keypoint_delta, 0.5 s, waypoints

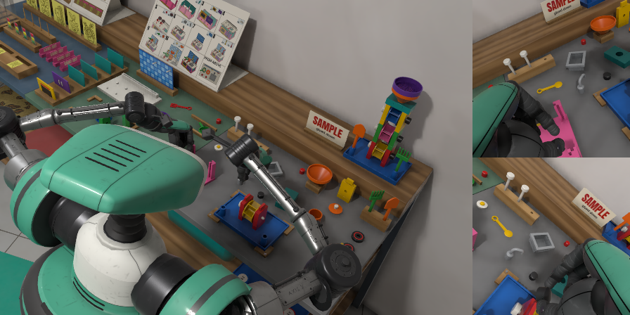R 115 903 917, -4 100 7, 50 -4 86, 6, tips 15 33 125, 16 63 126, 7 44 69, -10 41 61, -22 40 55. L -54 928 1005, 25 94 -21, -69 3 -72, 0, tips 15 -38 124, 16 -57 126, 6 -43 74, -10 -40 66, -22 -39 59. Base. Camera 1079, 7 67 73, 99 -10 0

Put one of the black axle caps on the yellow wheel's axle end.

R638562403387440586385442573t500505499i501495499m500500500r500500500l501500500 L579581474557461456555461458t500501500i500500500m500500500r500500500l500500500 B500500500
